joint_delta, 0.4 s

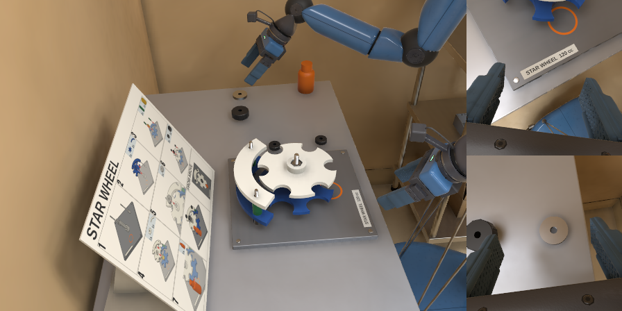R joints 28 12 97 19 -73 151, 596 -410 940, 64 1 -77, 2 -100 0, 92. L joints 2 -31 141 25 -78 141, 350 132 967, 50 -40 -77, -62 -78 0, 80. Torso joints 732. Base. Camera 656 755 1611, 0 -76 -65, -100 5 -7

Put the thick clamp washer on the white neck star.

R505505491499507504500 L500500500500500500500 B500500500
